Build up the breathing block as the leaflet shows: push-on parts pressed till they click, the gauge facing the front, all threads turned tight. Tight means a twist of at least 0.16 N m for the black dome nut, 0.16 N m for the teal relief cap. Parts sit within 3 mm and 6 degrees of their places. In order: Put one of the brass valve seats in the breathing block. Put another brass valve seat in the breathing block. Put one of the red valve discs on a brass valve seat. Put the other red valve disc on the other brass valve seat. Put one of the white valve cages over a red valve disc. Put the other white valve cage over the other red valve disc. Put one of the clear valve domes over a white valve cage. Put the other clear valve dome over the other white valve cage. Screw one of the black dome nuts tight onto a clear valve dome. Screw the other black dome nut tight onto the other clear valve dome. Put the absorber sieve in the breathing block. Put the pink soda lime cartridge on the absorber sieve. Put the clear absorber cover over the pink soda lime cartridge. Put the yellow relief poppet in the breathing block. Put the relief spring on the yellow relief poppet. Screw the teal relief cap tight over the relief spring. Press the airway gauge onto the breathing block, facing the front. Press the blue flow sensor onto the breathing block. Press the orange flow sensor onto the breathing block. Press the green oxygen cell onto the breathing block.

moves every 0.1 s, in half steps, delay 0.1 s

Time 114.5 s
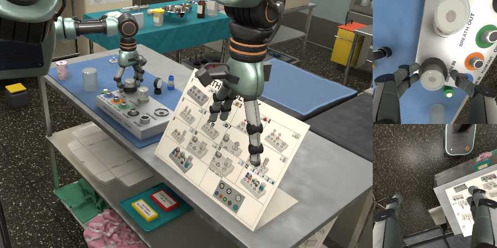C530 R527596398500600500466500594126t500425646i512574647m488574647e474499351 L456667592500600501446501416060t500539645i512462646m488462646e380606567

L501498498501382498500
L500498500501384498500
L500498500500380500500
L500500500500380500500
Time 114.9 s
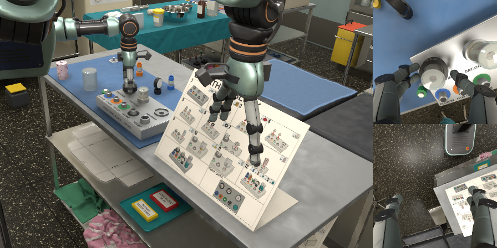C530 R527596398500600500466500594126t500425646i512574647m488574647e474499351 L456667592499600501540501408060t500539645i512462646m488462646e381607567

L500500500501382498500
L500498500501382498500
L499498502500392500500
L499498502500406500500
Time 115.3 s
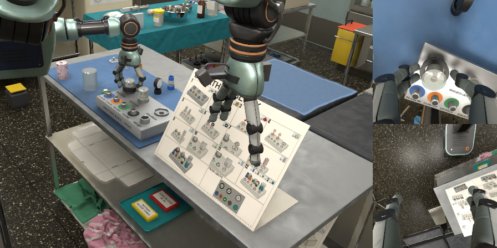C530 R527596398500600500466500594126t500425646i512574647m488574647e474499351 L457667592499600501595501470060t500539645i512462646m488462646e382607567

L498498499500442500500
hold
hold
hold
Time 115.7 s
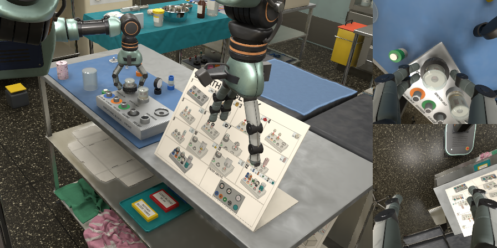C530 R527596398500600500466500594126t500425646i512574647m488574647e474499351 L457667592498600500600502504060t500539645i512462646m488462646e382607567

Lt500495500i500505500m500505500
hold
Lt500495500i500505500
Lt500501500i500505500m500504500
Lt500501500i500505500m500505500
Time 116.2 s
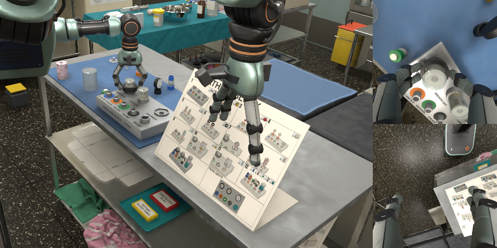C530 R527596398500600500466500594126t500425646i512574647m488574647e474499351 L457667592498600500600502504052t500536645i512467647m488467646e382607567

Li500499500
Lt500496500i500502500m500501500
Lt500489498i500506499m500504499
Lt500483496i500512497m500509498
Lt500483496i500513497m500512498
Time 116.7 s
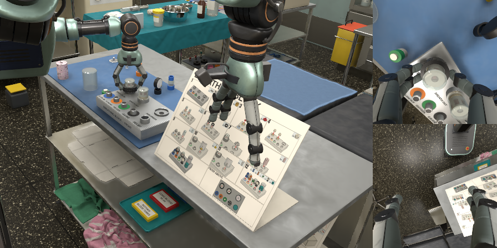C530 R527596398500600500466500594126t500425646i512574647m488574647e474499351 L457667592498600500600502504049t500534645i512468646m488469646e382607567

L498498499500518500500t500483496i500514497m500513497
L497498498500554500500
L497498498500586500500
L497498498498604499500
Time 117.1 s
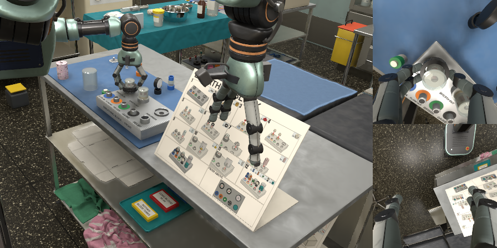C530 R527596398500600500466500594126t500425646i512574647m488574647e474499351 L457667592498600500595502469048t500534645i512469646m488469646e382607567

L497498498498614499500
L497498498500620500500
L497498498500618500500
L497498498500618500500
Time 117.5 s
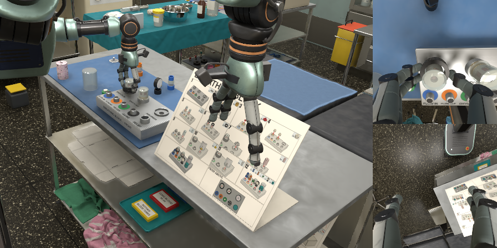C530 R527596398500600500466500594126t500425646i512574647m488574647e474499351 L456667592499600501541502409048t500534645i512469646m488469646e381607567

L495498497500620500500
L495498497500618500500
L495498497498620499500
L495498497499618502500
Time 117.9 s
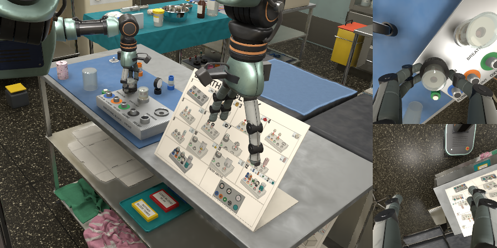C530 R527596398500600500466500594126t500425646i512574647m488574647e474499351 L456667592500600502457502410048t500533645i512468646m488469646e380606567

L495498497499620502500
L495498497499620502500
L494498498500618500500
L494498498500618500500
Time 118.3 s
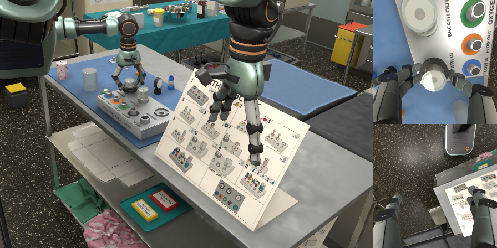C530 R527596398500600500466500594126t500425646i512574647m488574647e474500351 L456667593501600501403502476048t500533645i512468646m488468646e379605568

L494498498499616502500
L494498498499616502500
L496498499499618502500
L496498499502620501500
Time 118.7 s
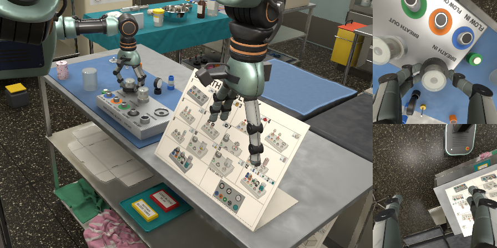C530 R527596398500600500466500594126t500425646i512574647m488574647e474500351 L457667593501600500418501557048t500533645i512468646m488468646e380605568

L496498499502620501500
L497498498502620501500
L496498499500620503500
L496498499499618502500
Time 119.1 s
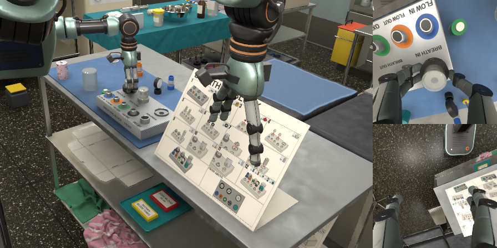C530 R527596398500600500466500594126t500425646i512574647m488574647e474500351 L457667593501600499490501599048t500533645i512468646m488468646e381606568

L496498499500620500500
L497498498502620501500
L497498498502616501500
L496498499500604500500
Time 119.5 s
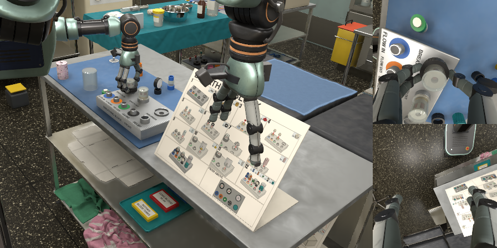C530 R527596398500600500466500594126t500425646i512574647m488574647e474500351 L457667592499600499568501573048t500533645i512468646m488469646e382607567

L496498499500578500500
L496498499502536501500
hold
hold
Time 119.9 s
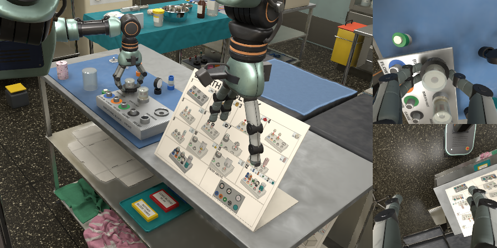C530 R527596398500600500466500594126t500425646i512574647m488574647e474499351 L457667592499600500589501545049t500534645i512469647m488469646e382607567

Lt500487497i500510498m500510498
Lt500496500i500504500m500503500
Lt500501500i500499500m500499500
Lt500502500i500498500m500498500
Lt500503500i500496500m500496500
Lt500503500i500496500m500496500
hold
Lt500501500i500497500m500497500
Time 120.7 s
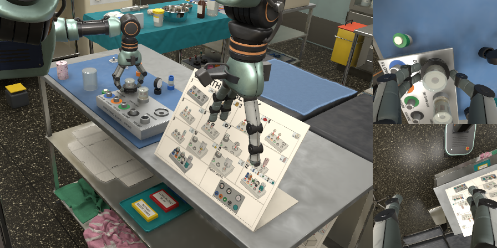C530 R527596398500600500466500594126t500425646i512574647m488574647e474499351 L457667592499600500589501545057t500539645i512464647m488465646e382607567

L498498499498494499500
L498498499498466499500
L497498500500432500500
L497498500500404500500
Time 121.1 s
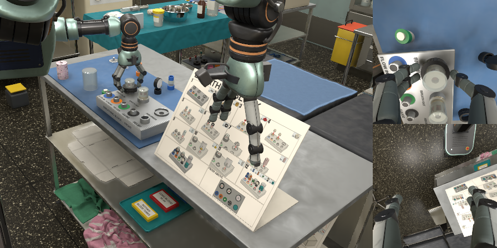C530 R527596398500600500466500594126t500425646i512574647m488574647e474499351 L457667592499600499575501566059t500539645i512463647m488463646e382607567

L496498502501390498500
L496498502500386500500
L496498499500382500500
L496498499500382500500
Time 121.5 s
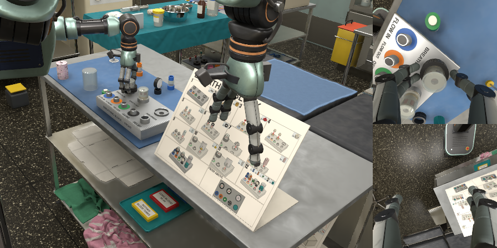C530 R527596398500600500466500594126t500425646i512574647m488574647e474499351 L456667593500600499503501600059t500539645i512463647m488463646e381606568

L496498499500384500500
L497498498500382500500
L497498498500382500500
L497498498500392500500
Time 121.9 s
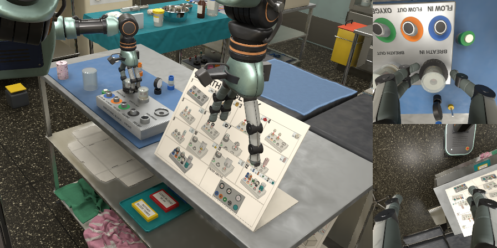C530 R527596398500600500466500594126t500425646i512574647m488574647e474499351 L456667592501600500427501568059t500539645i512463647m488463646e380605568

L498498499500408500500
L498498499500442500500
L498498499500478500500
hold
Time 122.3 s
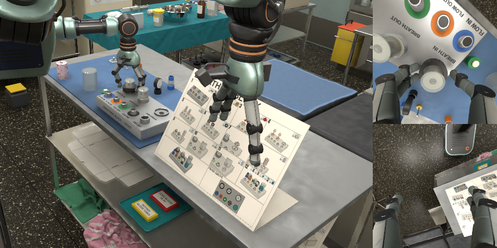C530 R527596398500600500466500594126t500425646i512574647m488574647e474499351 L456667592501600500405501530059t500539645i512463647m488463646e380605568

hold
Lt500496500i500504500m500504500
Lt500495500i500505500m500505500
Lt500495500i500505500
Lt500495500i500500499m500499500
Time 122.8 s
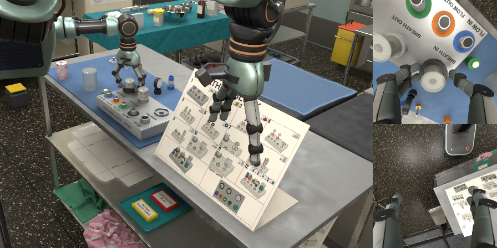C530 R527596398500600500466500594126t500425646i512574647m488574647e474499351 L456667592501600500405501530052t500535645i512465647m488465646e380606568

Lt500495500i500499500m500499500
Lt500498500
Lt500493498i500508499m500508499
Lt500485496i500516497m500515498
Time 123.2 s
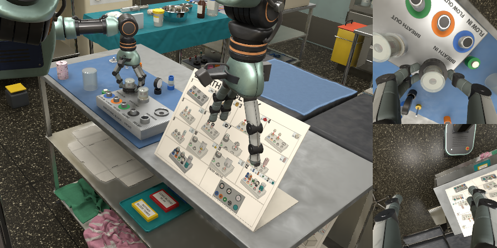C530 R527596398500600500466500594126t500425646i512574647m488574647e474499351 L456667592501600500405501530050t500532645i512464647m488464646e380605568

L498500499501506498500t500478493i500521495m500521496
L497498500500532500500i500519496m500519496
L497498500500564500500t500477493i500519496m500519496
L497498500500586500500
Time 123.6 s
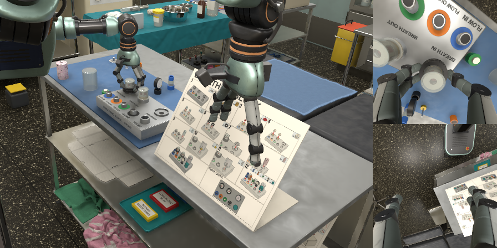C530 R527596398500600500466500594126t500425646i512574647m488574647e474499351 L456667592501600500414501551047t500531645i512467646m488467646e380605568

L500498500500600500500
L500498500500606500500
L500498500500608500500
L500498497500606500500
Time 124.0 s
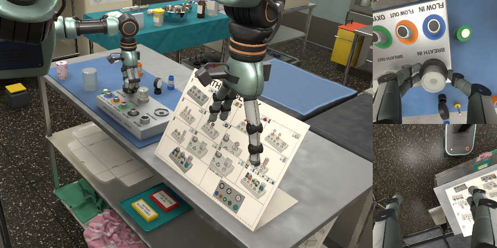C530 R527596398500600500466500594126t500425646i512574647m488574647e474499351 L456667593500600499473501596047t500531645i512467646m488467646e380606568

L500498497500604500500
L500498497500600500500
L498498496500588500500
L495498497500554500500
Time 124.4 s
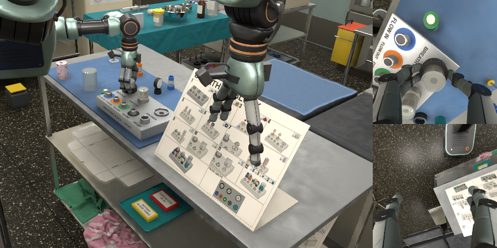C530 R527596398500600500466500594126t500425646i512574647m488574647e474499351 L456667593499600499540501592047t500532645i512468646m488467646e381606568

hold
hold
hold
L497498498500502500500t500482495i500513497m500513497
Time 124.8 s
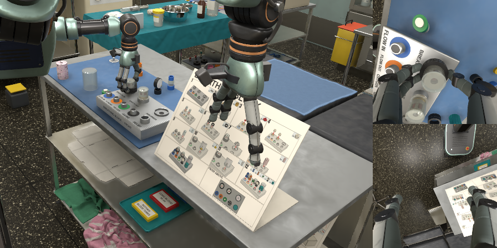C530 R527596398500600500466500594126t500425646i512574647m488574647e474499351 L457667593500600499548501588047t500532645i512468646m488468646e381606568

Lt500494499i500505500m500504500
Lt500501500i500499500m500499500
Lt500502500i500498500m500498500
Lt500502500i500497500m500496500
Lt500503500i500496500m500496500
Lt500512500i500489500m500489500
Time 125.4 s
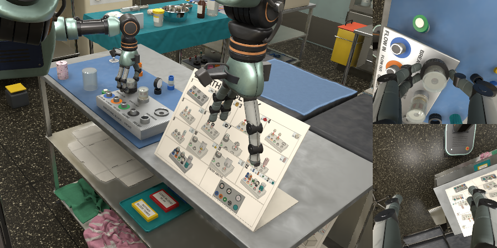C530 R527596398500600500466500594126t500425646i512574647m488574647e474499351 L457667593500600499549501587053t500536646i512465647m488465647e381606568

Lt500512500
Lt500508500i500493500
Lt500502500
L498494499
